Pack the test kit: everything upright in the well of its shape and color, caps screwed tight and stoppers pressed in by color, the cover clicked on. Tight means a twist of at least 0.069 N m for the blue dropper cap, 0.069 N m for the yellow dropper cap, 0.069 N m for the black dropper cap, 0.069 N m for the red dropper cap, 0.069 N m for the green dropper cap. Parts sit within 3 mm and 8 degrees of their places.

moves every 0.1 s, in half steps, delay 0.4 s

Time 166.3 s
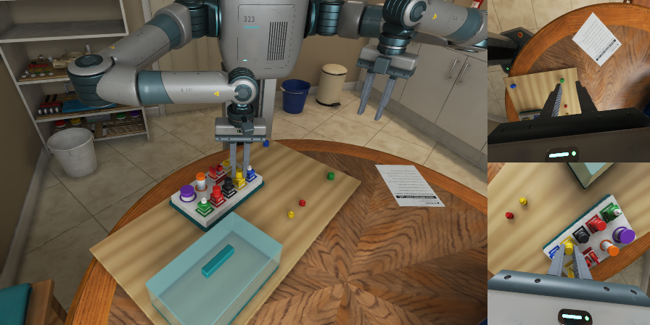C538 R505634412500600500400500504020e421567414 L595594432500600500577500436036e667546471

R498500501501660502500
R499498503501662502500
R499498503501662502500
R499498503501662502500
R499498503500660500500
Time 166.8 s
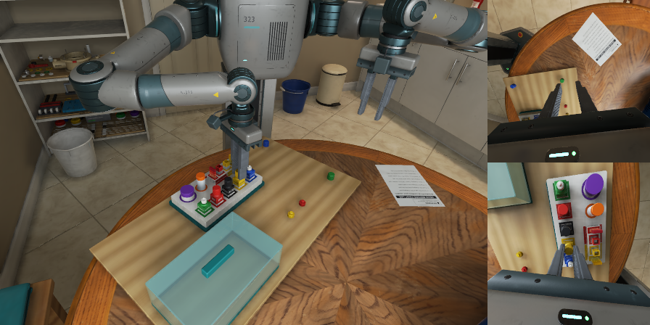C538 R505634412500600500452500587020e420571415 L595594432500600500577500436036e667545471

R499498503500660500500e503518503
R499500503500660500500
R499500503500660500500
R499500503500662500500
R499498503500662500500
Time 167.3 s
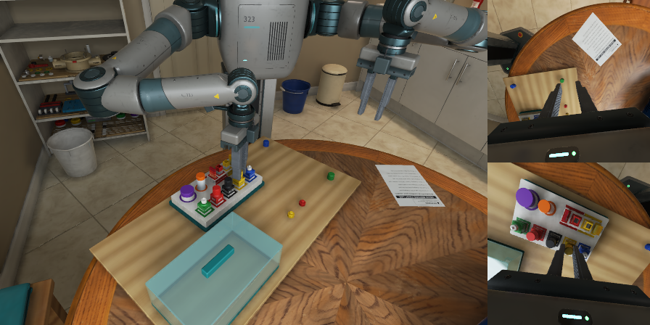C538 R505634412500600500552500585020e421574416 L595594432500600500577500436036e667545471

R499498503500662500500
R499498503500660500500e504522505
R499498503502658499500
R499500503502642499500
R499500503500620500514
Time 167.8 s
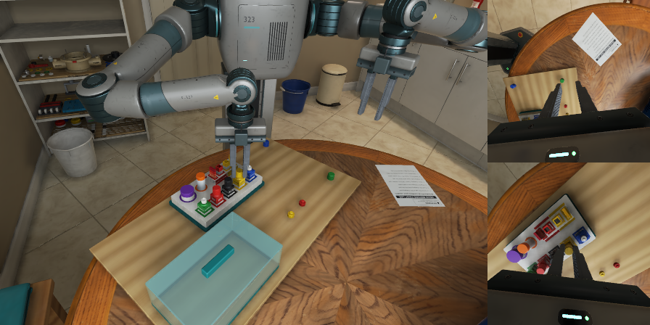C538 R505634412500600500600500497020e421579417 L595594432500600500577500436036e667546471

R499500503500580500509
hold
R498498501500520500500
R500498500500502500500
R500498500500474500500
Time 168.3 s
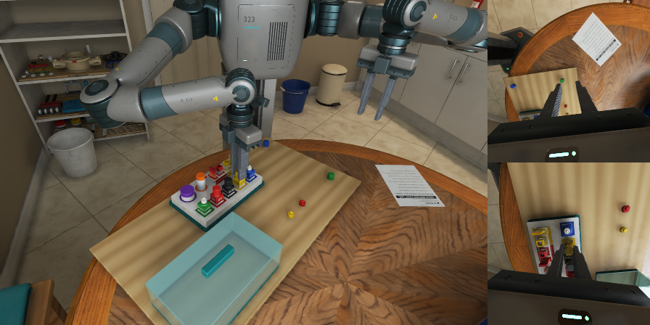C538 R505634412501600500553500415027e422583418 L595594432500600500577500436036e667545471

R501498502500442500500
R499498503500404500500
R499498503500374500500e495474493
R499498503500354500500
R499498503500346500500
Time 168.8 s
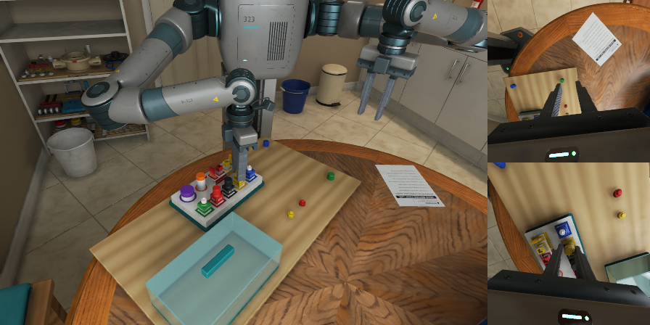C538 R505634412500600500538500408029e422584418 L595594432500600500577500436036e667546471

R499498503500342500500
R498498501500342500500
R498498501500340500500
R500498500500340500500
R499498503500340500500
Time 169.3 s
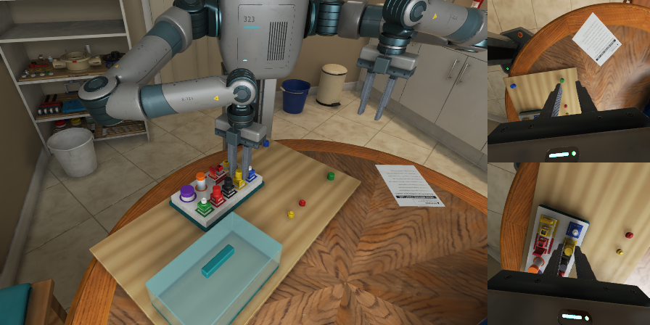C538 R505634412500600500592500460029e422580417 L595594432500600500577500436036e667545471

R499498503500342500500e498474494
R499498503500342500500
R499498503500340500500
R498498501500340500500
R500498500500340500500
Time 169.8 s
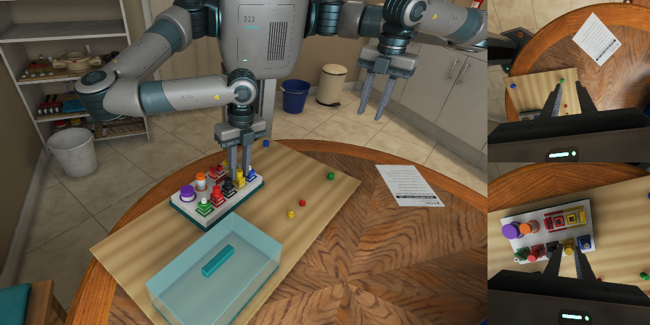C538 R505635412500600500581500559029e421576416 L595594432500600500577500436036e667545471

R498498501500340500500
R499498503500340500500
R501498502500340500500
R501498502500340500500e500478496
R499498503500342500500
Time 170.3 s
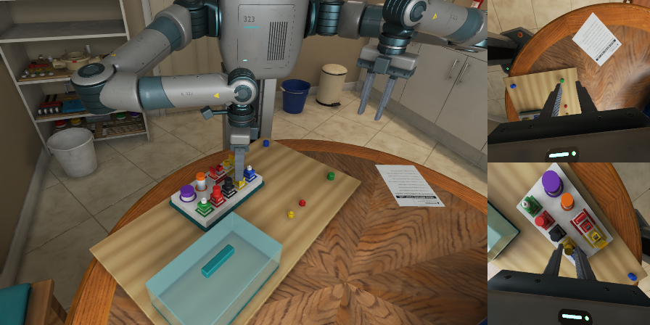C538 R505634412500600500490500599029e421571415 L595594432500600500577500436036e667545471

R498498501500344500500
R499498503500360500500
R499498503500382500481
R499498503499420498500
hold
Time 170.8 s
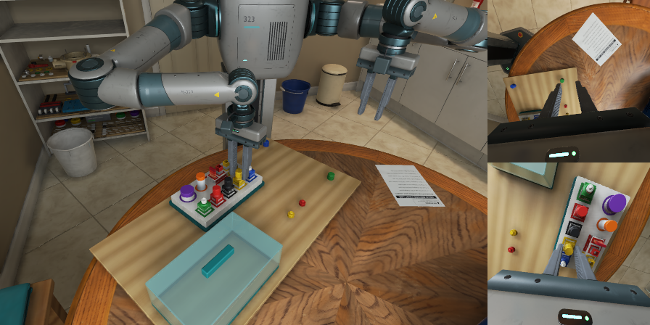C538 R505634412500600500409500541029e421568415 L595594432500600500577500436036e667545471

hold
hold
hold
hold
hold
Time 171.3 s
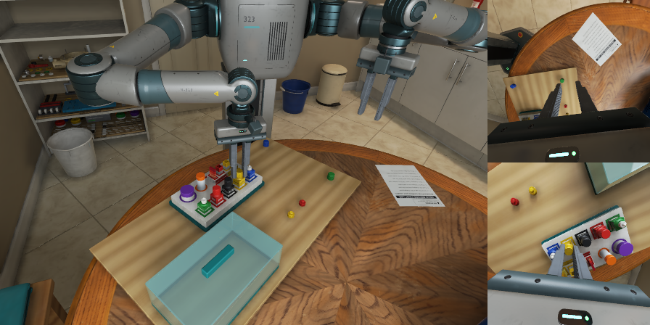C538 R505634412500600499404500471020e420566414 L595594432500600500577500436036e667545471

R501498502500526500500
R501498502500558500500
R500498500500596500500
R500498500500626500500e506512500
R498498501500644500500
R499500503500652500500
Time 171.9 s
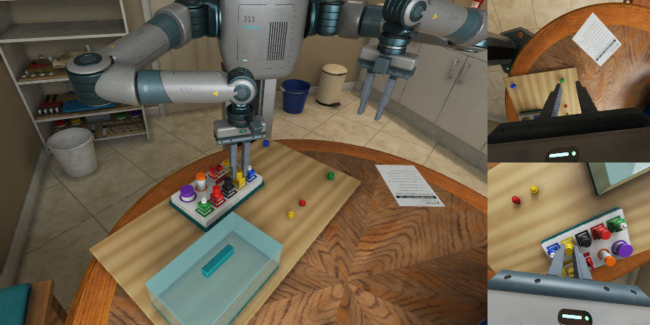C538 R505634412501600499404500473020e420566415 L595594432500600500577500436036e667545471

R499500503500656500500
R499500503500658500500e501516502
R499498503500658500500
R499498503500658500500
R499498503500658500500
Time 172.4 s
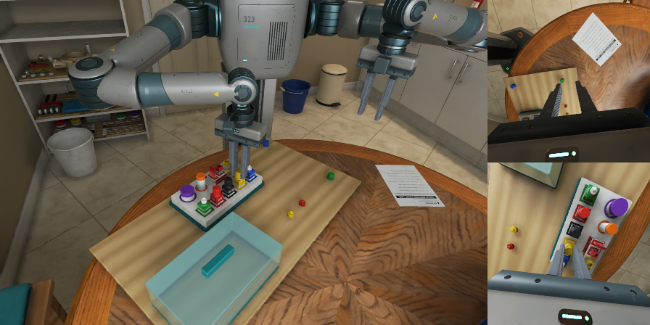C538 R505634412500600499415500553020e421568415 L595594432500600500577500436036e667545471

R499498503500658500500
R499500503500658500500
R499500503500660500500
R499500503500660500500e503520503
R499498503500658500500
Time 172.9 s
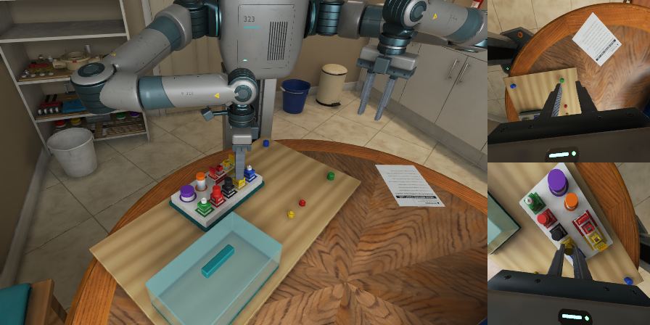C538 R505634412500600499502501600020e421571415 L595594432500600500577500436036e667545471

R499498503500658500500
R498498501500658500500
R498498501500658500500
R498500501500658500500
R499500503500658500500e502522506
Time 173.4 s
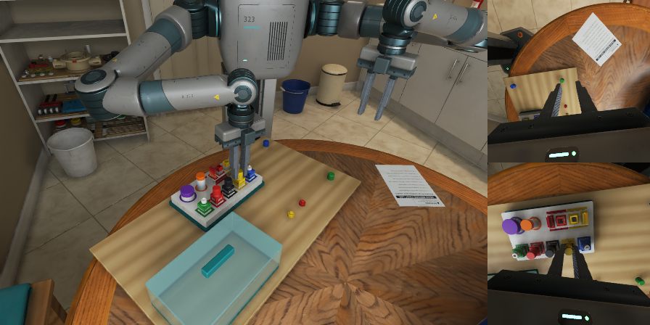C538 R505635412500600500587500549020e421576416 L595594432500600500577500436036e667546471

R499500503500656500500
R499498503500640500500
R499498503500618500500
R499498503500580500500
hold
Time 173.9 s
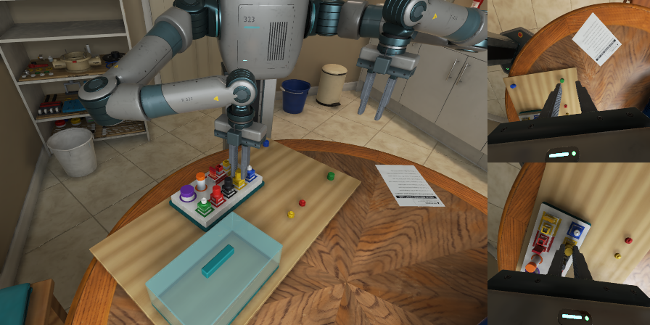C538 R505635412500600500587500450020e422580417 L595594432500600500577500436036e667546471

hold
hold
hold
hold
R498498501500502500515
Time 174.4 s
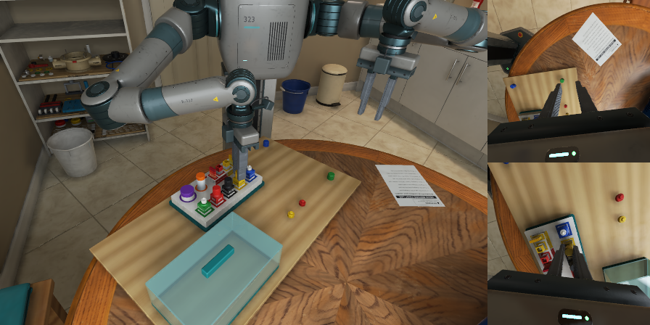C538 R506635412501600500541500409020e422584418 L595594432500600500577500436036e667546471

R498498501500502500511
hold
hold
R499496503500500500504 L499498498
R499480503 L509492484
R503458503500494500500e505458485 L521484464e498482501
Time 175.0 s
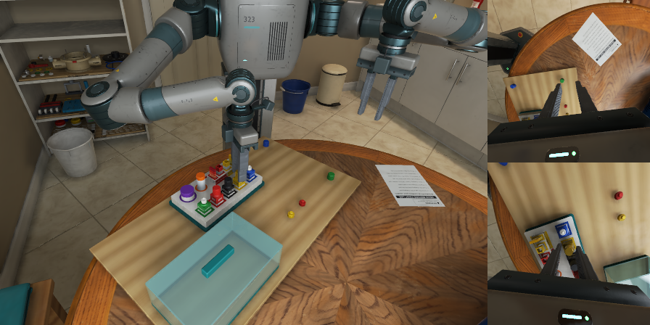C538 R505635412501600500539500408031e422584418 L595594432500600500577500436036e667545471

R527430509500468500500e526418467 L541470429e497468499
R560416516500434500500e557390453 L561460395e491464493
R600440526500398500500e600414447 L574452373e485464482
R633476535500374500500e635452450 L579450365e478454476
R654514539500358500500 L571456383e473456474
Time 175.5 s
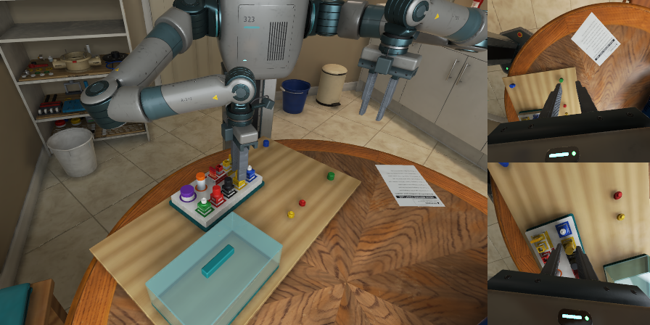C538 R505633412501600500539500408035e422582418 L596594430500600500577500436036e667545471

R664532542500350500500 L555464408
R666542543500348500500 L532476445
R669544544499346498500
R670546546499346498500 L505492490
R669546544499346496500
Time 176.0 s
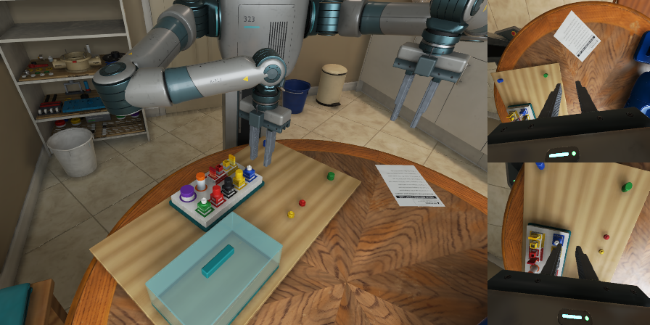C538 R523624416500600500585500448035e440569409 L608586408499600501577501436036e664537469

R665548544499348498500e663504523
R657548541499356496500e655500531
R624546532499384498500e625504531
R588542522499416496500
R548530514499452496500
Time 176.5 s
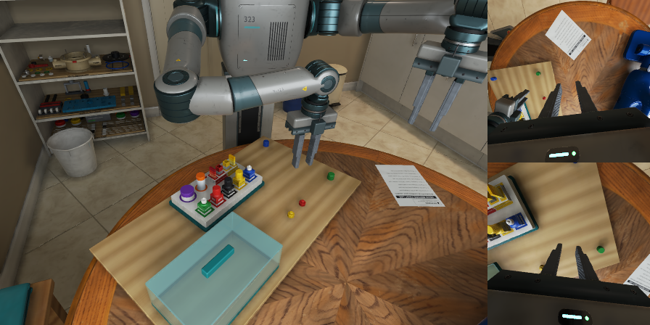C538 R555633424499600501590501544035e473571407 L613583401500600500577500436036e662535467

R521518505499476496500
hold
hold
hold
R499498503500500500500
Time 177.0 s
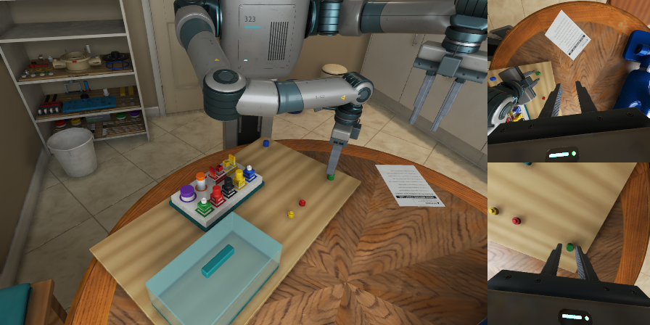C538 R578641430499600500538500593035e495572412 L613583401500600500577500436036e662535467

hold
hold
L496498501
L494496502
hold
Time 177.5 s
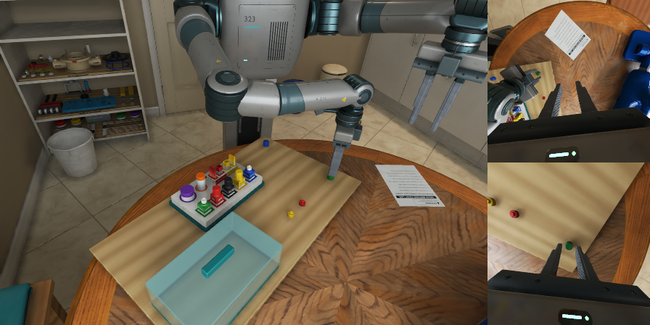C538 R580642430500600500534500594035e496573413 L613583401500600500577500436036e662535467

L494496502
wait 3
R496512501
R496526501
R496538501
R496540501
R497532503
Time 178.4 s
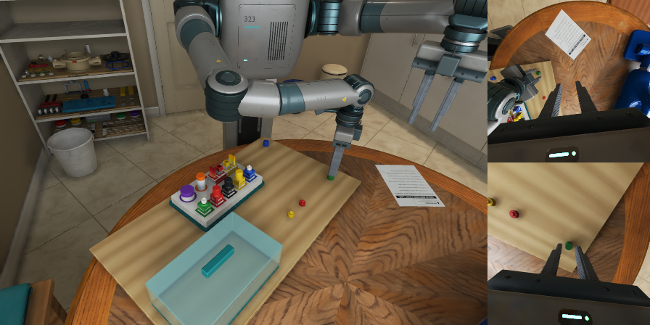C538 R580642430500600500534500594035e496573413 L612583401500600500577500436036e662535467

R499518503
hold
hold
hold
R498498501500500500475
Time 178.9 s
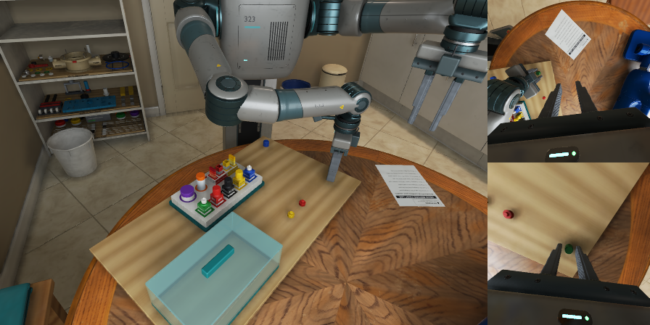C538 R579648430500600500534500594035e496576414 L612583401500600500577500436036e662535467

hold
hold
hold
hold
hold
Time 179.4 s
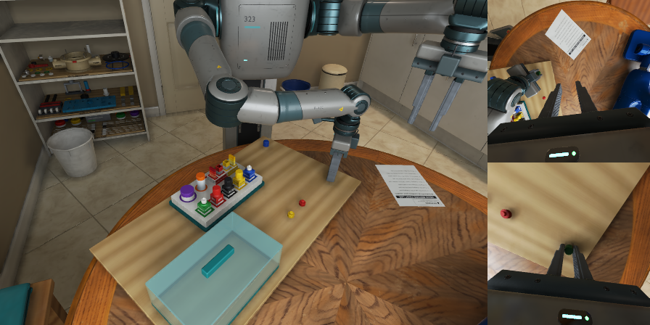C538 R579649430500600500534500594020e496577414 L612583401500600500577500436036e662535467

R486486497500490500500
R470474488500474500500
R434462472500444500500
R399456455500416500500
R369454443500394500500
R353456436500382500500e354446466
R348458434500376500500e344444474
R346458433501374502500
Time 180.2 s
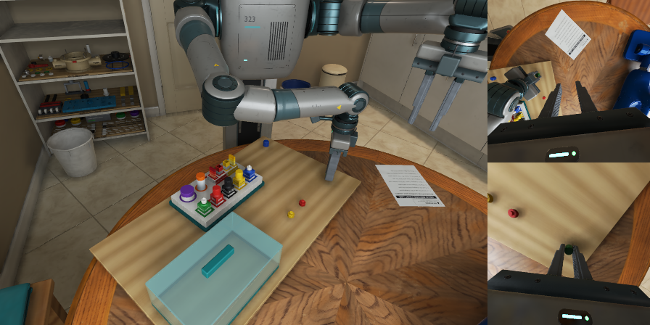C538 R576647428500600500523500597020e493575412 L612583401500600500577500436036e662535467

R346458433501372502500
R344458433501372502500
R343460432501372502500
R343460432501372502500
R346460433500374500500
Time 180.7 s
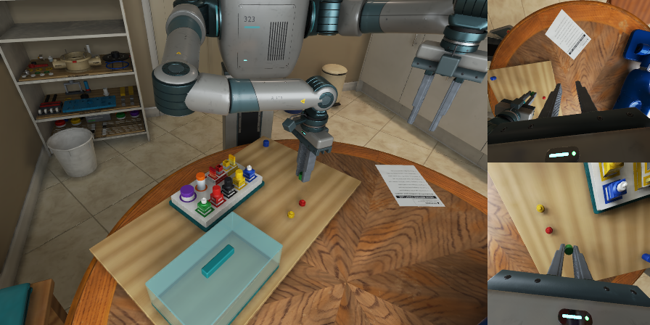C538 R550639416501600499452501587020e466565406 L612583401500600500577500436036e662535467

R348460434500376500500
R351460435500378500500e372466540 Le495502493
R353460434500378500500e380464544
R353468436500380500500
R356478437500382500500
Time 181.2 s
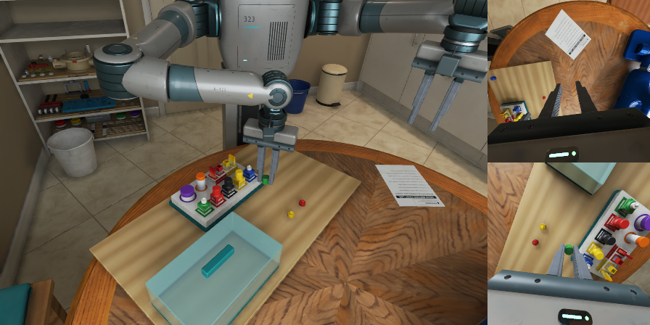C538 R521631403500600500403500523020e437557408 L612583401500600500577500436036e662535467

R382498449500402500500
R418520465498430501500
R455528483499460503500
R480522493499480503500
hold
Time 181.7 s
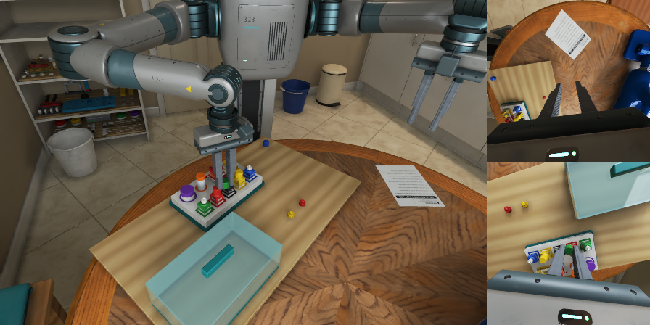C538 R494625390501600500415501447020e413551417 L612583401500600500577500436036e662535467

hold
hold
hold
hold
hold
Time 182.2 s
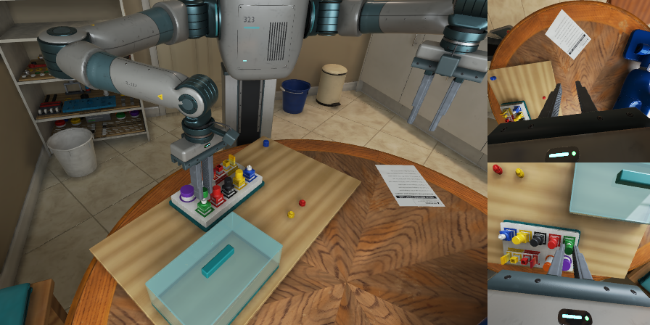C538 R483629385500600500436500423020e406553421 L612583401500600500577500436036e662535467

hold
R501498504
hold
hold
R501498502
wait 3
R499502503497500499500
R499506503
R499512503
R498516501
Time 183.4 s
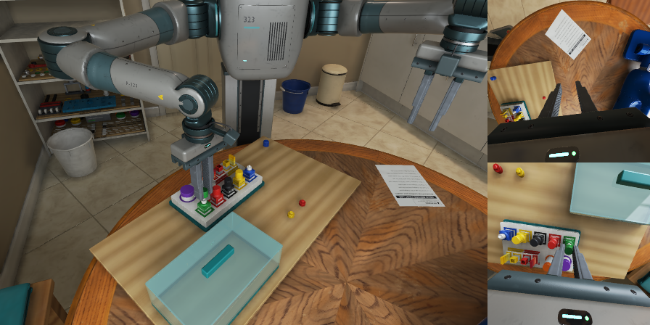C538 R483629385500600500436500423020e406553421 L612583401500600500577500436036e662535467

R498518501
R499518503
R501516502
R501512502
hold
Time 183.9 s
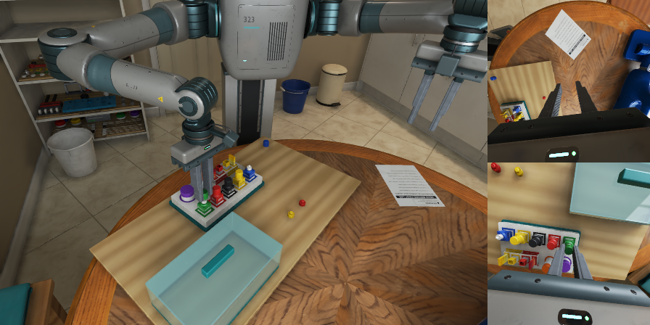C538 R483631385500600499436499423020e406554421 L612583401500600500577500436036e662535467

hold
hold
hold
R499498503500528500500
R499498503500560500500e502502499
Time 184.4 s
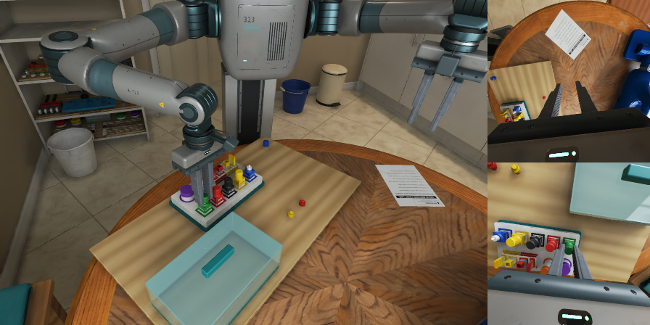C538 R483633385500600499436500423020e406556421 L612583401500600500577500436036e662535467

R499498503500600500500
R499498503500630500500e504502499
R501500502500648500500
R501498502500658500500
R500498500500660500500e509504495
R498498501498662501500
R498498501499662503500
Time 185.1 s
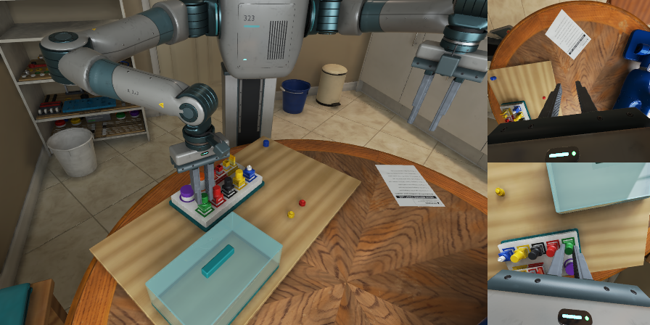C538 R483633385500600499411500455020e406556421 L612583401500600500577500436036e662534467

R498498501499662503500
R499498503500662500500e504510499
R499498503500662500500
R499498503500664500500e502506499
R499500503500664500500
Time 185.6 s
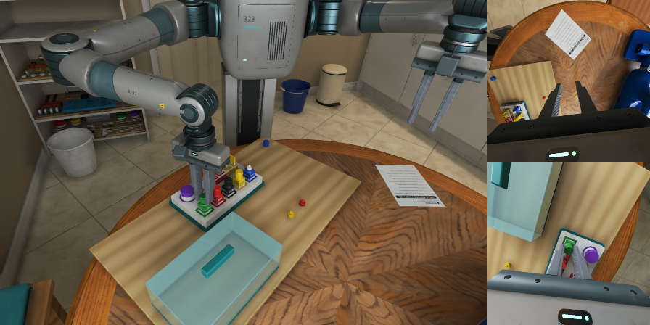C538 R483634385500600500416500554020e406557421 L612583401500600500577500436036e662535467

R499500503501664502500
R499500503501662502500e504508499
R499498503501662502500
R499498503500662500500
R499498503500664500500e502508499
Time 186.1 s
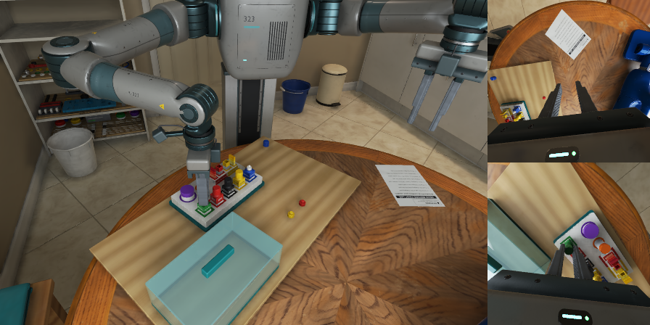C538 R483633385500600500506500600020e406559421 L612583401500600500577500436036e662535467

R499498503500664500500
R499498503500664500500
R499498503500662500500e502508499
R499498503500662500500
R499498503500662500500
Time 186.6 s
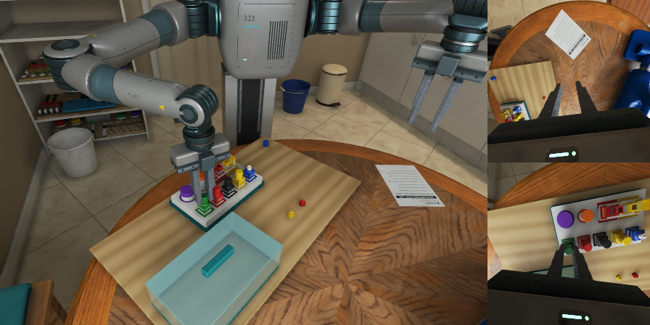C538 R483634385500600500590500543020e406560421 L612583401500600500577500436036e662534467

R499498503500664500500e504506499
R499498503500660500500
R501498502500644500500
R501498502500622500514
R501498502500582500509
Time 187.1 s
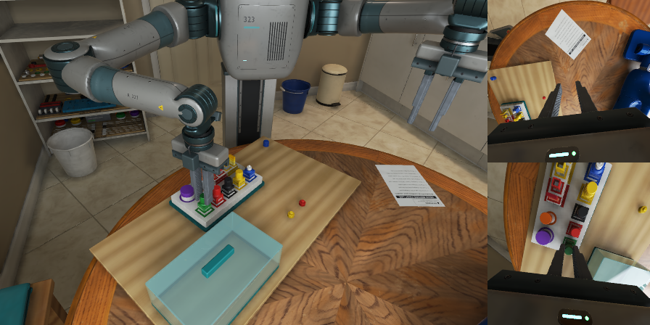C538 R483634385501600500581500442020e406562422 L612583401500600500577500436036e662535467

R499500503500546500500
hold
R499498503500502500500
R501498502500476500500
R501498502500444500500
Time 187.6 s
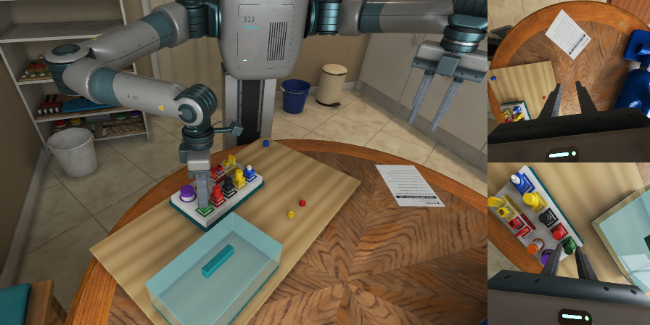C538 R483634385501600500505500400033e406563422 L612583401500600500577500436036e662535467

R501498502500408500500e503490497
R501498502500378500500
R501498502500360500500
R499498503500350500500
R498498501500348500500e505492496
